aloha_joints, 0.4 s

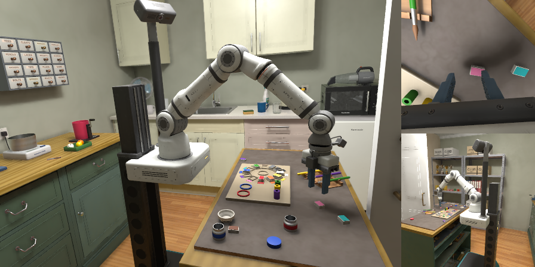R joints 13 47 85 0 48 -57, 659 -137 74, -1 0 -100, 69 -72 -1, 46. Torso joints 560. Base. Camera 586 -1019 486, -35 91 -24, 94 34 -7
[0.225, 0.815, 1.491, -0.001, 0.845, -0.990, 0.42, 0.560, 0.000, 0.000, 0.000]

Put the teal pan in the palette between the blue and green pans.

[0.324, 1.009, 1.112, -0.002, 1.025, -0.752, 0.42, 0.560, 0.000, 0.000, 0.000]
